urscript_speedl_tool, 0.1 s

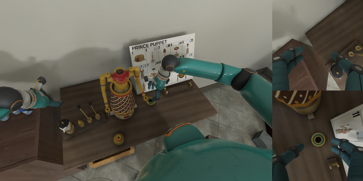R 108 615 404, -20 98 -2, -8 0 100, 65, tips 0 -42 142, 12 40 143, -12 40 142. L -361 503 295, -11 84 52, 92 29 -27, 72, tips 0 45 146, 12 -44 147, -12 -44 146. Base. Camera 709, 2 82 57, 100 -3 0

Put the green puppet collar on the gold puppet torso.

speedl(in_tool([-0.006, 0.007, 0.082, -0.03, -0.56, -0.08]), a=5) # right
rq_move(121) # right
set_thumb([0.000, 0.000, 0.000]) # right
set_index([0.000, 0.000, 0.000]) # right
set_middle([0.000, 0.000, 0.000]) # right
speedl(in_tool([-0.048, -0.020, 0.044, 0.05, 0.12, 0.16]), a=5) # left
rq_move(109) # left
set_thumb([0.000, 0.000, 0.000]) # left
set_index([0.000, 0.000, 0.000]) # left
set_middle([0.000, 0.000, 0.000]) # left
set_base([0.000, 0.000, 0.00])
